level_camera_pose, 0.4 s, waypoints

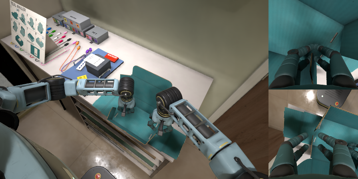R 137 621 267, 3 100 -2, -96 3 26, 25, tips 19 -21 131, 19 21 131, -19 21 131, -19 -21 131. L -17 703 396, 0 100 7, -99 -1 17, 0, tips 19 7 129, 19 -2 129, -19 -5 130, -19 7 130. Base. Camera 1591, 3 80 61, 100 -3 0
R534655317503600498404503526025t500500500i500500500m500500500r500500500 L496676349500600507401499517000t500500500i500500500m500500500r500500500 B500500500

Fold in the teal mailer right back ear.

R535656317506600496416507554025r500501500 L496677349500600507402498517000t500476485i500535473m500535473r500465473
